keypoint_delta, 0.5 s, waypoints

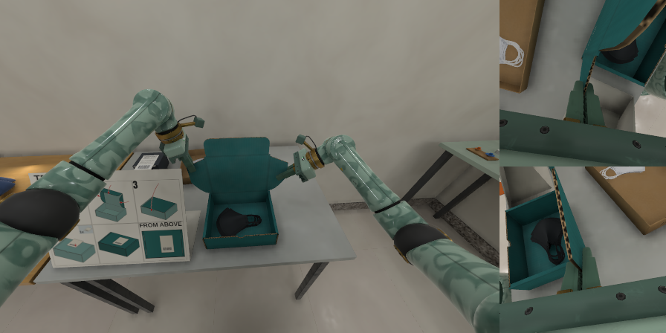R 109 418 444, -76 64 10, 12 0 99, 2. L -193 359 422, 20 98 6, 25 1 -97, 2. Base. Head -12 40. Camera 1338, 0 64 77, 100 0 0

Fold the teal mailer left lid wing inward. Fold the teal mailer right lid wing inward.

R488503433528497600544497584 L534501462493499538480498520 B500500500
